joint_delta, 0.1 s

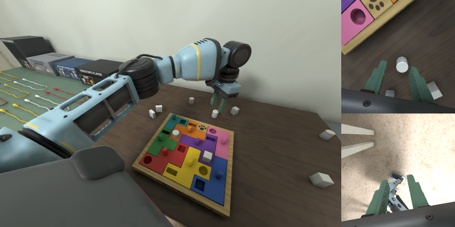R joints 122 135 -62 137 111 -104 -123, 169 -505 110, 1 1 -100, -79 -62 -1, 33. L joints 131 18 -86 57 92 -98 6, 663 156 75, -1 -1 -100, 55 83 -1, 41. Torso joints 266. Base. Head 40 40. Camera 220 54 376, 58 49 -65, 64 -77 0

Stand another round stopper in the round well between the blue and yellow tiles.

R500500504499503498499500 L491479492446488516490500 T498
